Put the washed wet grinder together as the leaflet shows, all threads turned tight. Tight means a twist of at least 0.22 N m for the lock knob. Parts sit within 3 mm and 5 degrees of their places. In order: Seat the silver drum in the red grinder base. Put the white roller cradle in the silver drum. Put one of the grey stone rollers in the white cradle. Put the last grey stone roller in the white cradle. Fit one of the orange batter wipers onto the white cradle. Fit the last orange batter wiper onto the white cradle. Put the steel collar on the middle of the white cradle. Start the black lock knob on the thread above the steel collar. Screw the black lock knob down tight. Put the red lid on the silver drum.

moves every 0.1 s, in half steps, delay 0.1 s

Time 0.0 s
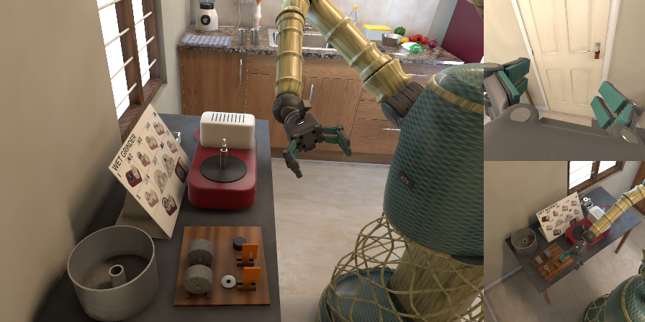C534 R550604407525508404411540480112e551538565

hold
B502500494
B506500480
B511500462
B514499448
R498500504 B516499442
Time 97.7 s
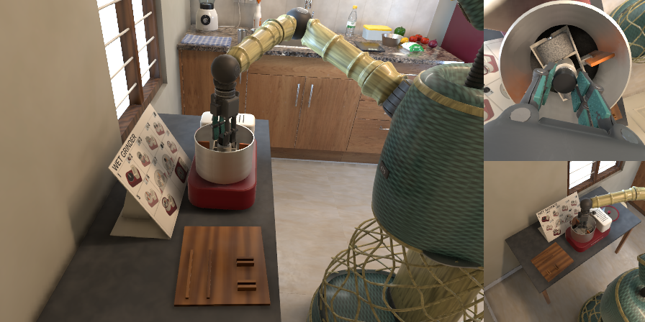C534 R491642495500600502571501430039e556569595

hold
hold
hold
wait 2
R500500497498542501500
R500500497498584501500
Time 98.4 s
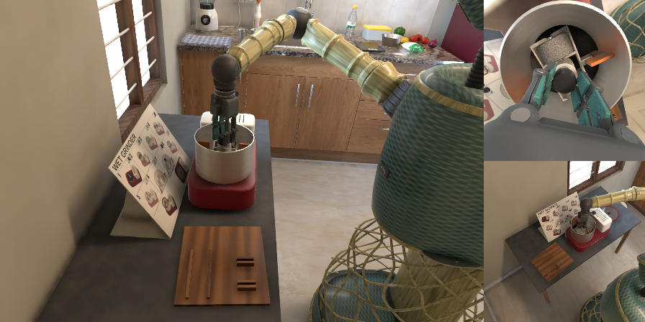C534 R491642495500600502571501430039e556569595

R499500496501600502500
R499500496501600502500
R501500494500600503500
R501500494501600502500
R501500494500600500500e501484492
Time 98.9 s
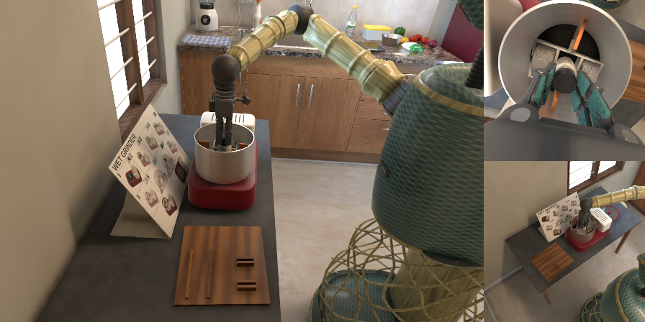C534 R490642496500600502490501400039e557564593

R501500494500604500500
R501500494500606503500
R501500494500606503500
R499500493500606500500
R499500493500604500500
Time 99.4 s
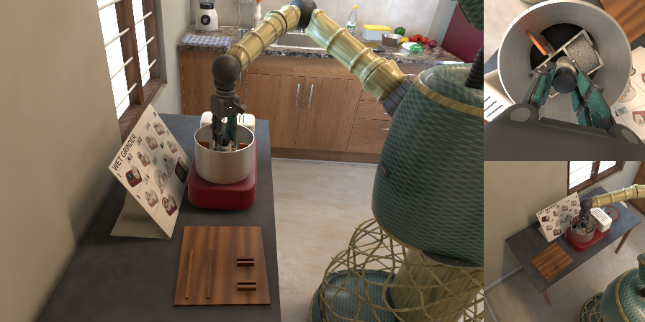C534 R491642496500600502412501453039e558558591

R499500493500604503500
R499500493500604503500e503476488
R499500493500606503500
R499500493500606503500
R499500493500606503500
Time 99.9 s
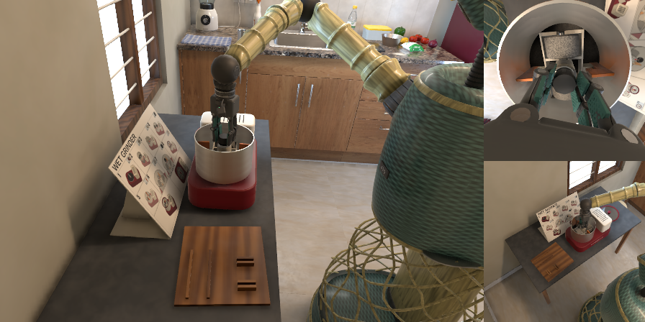C534 R491642496501600502412500548039e559550587

R499500493500604503500
R499500493500606503500
R499500493500606503500
R499500493500606503500
R499500493501606502500
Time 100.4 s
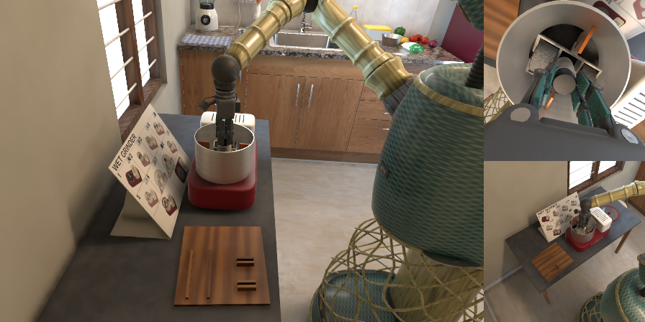C534 R491642496501600502493498600039e561541582

R499500493501608502500
R499500493500608503500
R499500493500608503500e509458463
R498500491500610500500
R498500491498612501500
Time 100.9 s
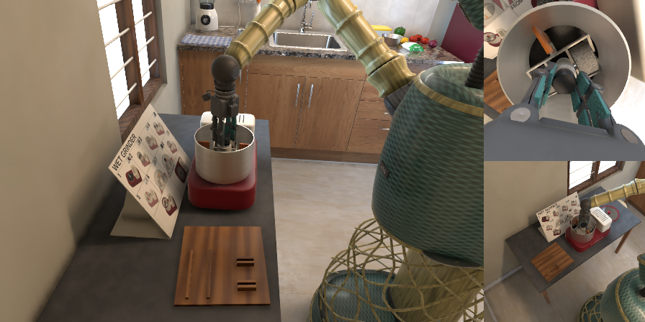C534 R491642496500600502581499558039e564530573

R498500491500614503500
R498500491501590502500
R498500491501542502500
hold
hold
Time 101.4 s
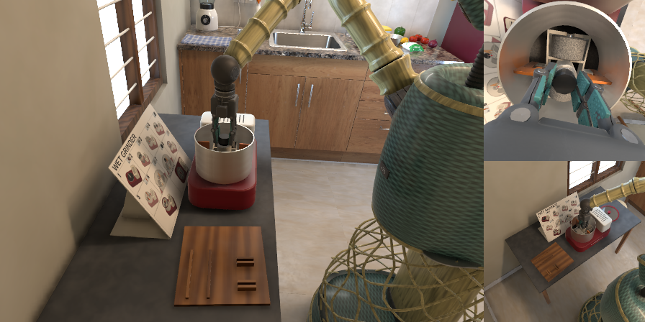C534 R491642496501600502598500479039e566519561

R500500497500500500500
hold
hold
hold
R500500500
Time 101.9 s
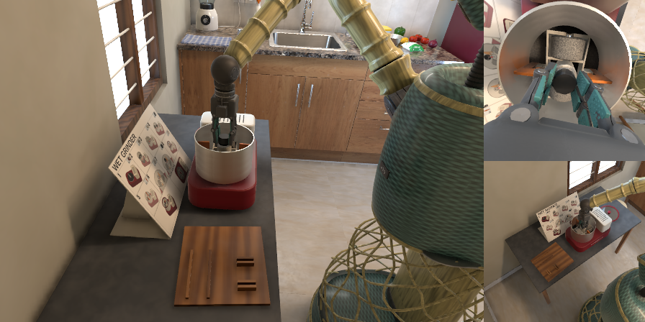C534 R491642496501600502598500479039e566519561

hold
hold
hold
R500500497500498500511
R499500496498484501500
R498500494498462501500
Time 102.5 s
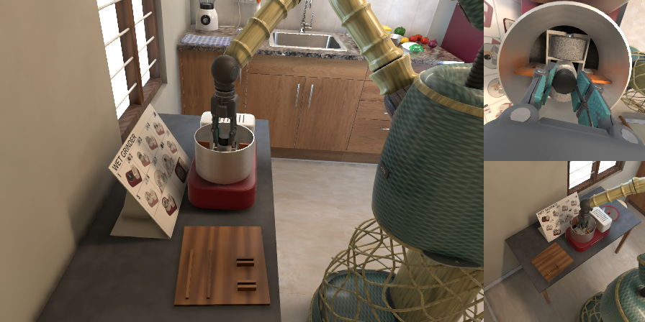C534 R491642496501600502598500479042e566519561

R500500497499430498500
R502498499499404498500
R500500500499392498500
R500500500499388498500
R499500498499390498500
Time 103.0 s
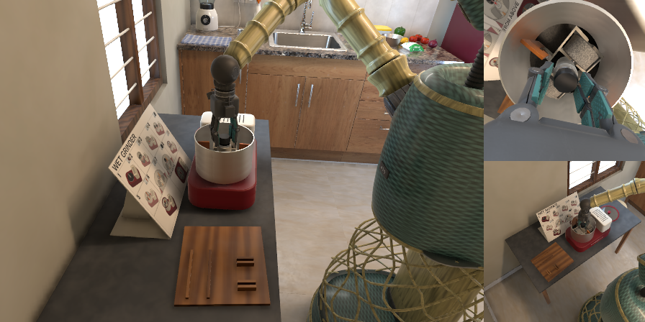C534 R491642495501600501588499548050e564529572

R499500498500392500500
R502500499500394500500
R503500500499394498500
R500500500499392498500
R500500500499392498500
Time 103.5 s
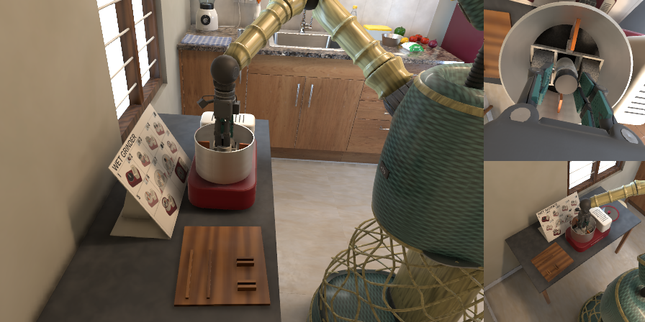C534 R491642495501600502504498600050e561541581

R500500500499394498500
R500500497499394498500
R500500497500394500500
R500500500500396500500
R500500500499398498500
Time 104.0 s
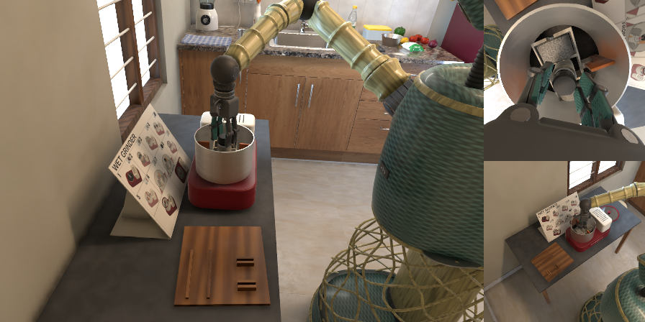C534 R491642495501600502417500555050e559550587

R500500500500398497500
R500500500502398499500
R502500499500398500500
R502500499499398498500e495530514
R500500500499398498500
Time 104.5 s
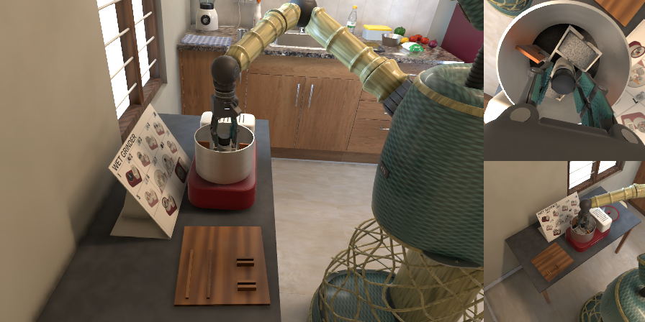C534 R491642495500600503408501462050e558557590

R500500500499398498500
R500498497500398500500
R502500499502398499500
R500500500502398499500
R500500500499424498486
